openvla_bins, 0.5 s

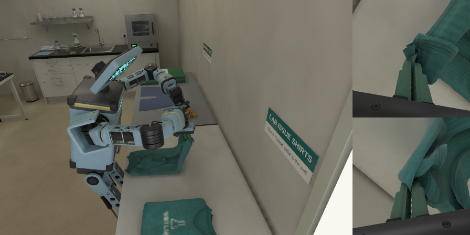R 78 133 1361, 30 74 61, -92 4 39, 4. L 63 17 1543, 33 88 35, -84 44 -32, 3. Base. Camera 1042, -3 -87 -50

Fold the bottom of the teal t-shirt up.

104 118 119 118 109 127 0 104 118 120 137 137 144 5 128 128 128
